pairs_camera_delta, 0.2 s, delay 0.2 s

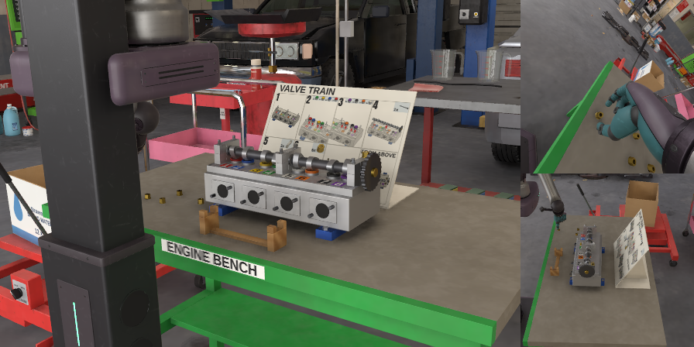R -365 61 1525, 3 96 27, -83 -12 54, 23, tips 15 21 124, 15 74 125, 6 44 74, -10 40 66, -21 39 60. Base. Camera 499, -3 -96 -27

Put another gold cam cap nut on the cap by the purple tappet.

position x=+0 y=+11 z=+6 rotation rx=-0.1 ry=-1.8 rz=-0.5 grip=-6 thumb thumb_x=+0 thumb_y=+4 thumb_z=+0 index index_x=+0 index_y=-4 index_z=+0 middle middle_x=+0 middle_y=+0 middle_z=+0 ring ring_x=+0 ring_y=+0 ring_z=+0 little little_x=+0 little_y=+0 little_z=+0
